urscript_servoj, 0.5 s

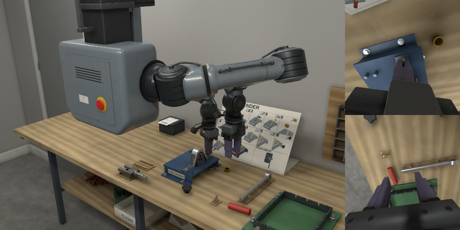R joints 104 49 -120 125 -69 -3 -108, 380 -238 209, 0 0 -100, 100 0 0, 52. L joints 62 -4 -69 38 -79 -34 97, 549 3 75, 0 0 -100, -45 -89 0, 2. Torso joints 568. Base. Camera -702 -908 818, 70 63 -34, 67 -75 -3
servoj([1.8161, 0.8539, -2.0936, 2.1736, -1.2034, -0.0580, -1.8764]) # right
rq_move(115) # right
servoj([1.0862, -0.0655, -1.2074, 0.6692, -1.3868, -0.5955, 1.6949]) # left
rq_move(249) # left
set_torso([0.568])
set_base([0.000, 0.000, 0.0000])

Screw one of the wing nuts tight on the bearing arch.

servoj([1.8193, 0.8546, -2.0921, 2.1753, -1.2060, -0.0543, -1.8751]) # right
servoj([1.1864, -0.0519, -1.4968, 0.7263, -1.3345, -0.3192, 0.6445]) # left
rq_move(254) # left
set_torso([0.566])
